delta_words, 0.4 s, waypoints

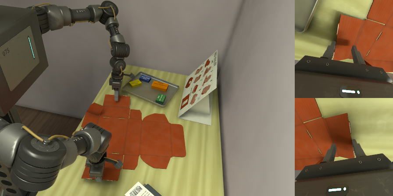R -127 867 528, 1 99 14, -4 14 -99, 50. L -110 869 1040, 0 99 -15, -4 -15 -99, 50. Base. Camera 917, 5 64 77, 100 -8 0

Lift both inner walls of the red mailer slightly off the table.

R right 1 up 34 away 33 tipaway 4 close 1 L up 34 near 34 tipnear 4 close 1 B500500500
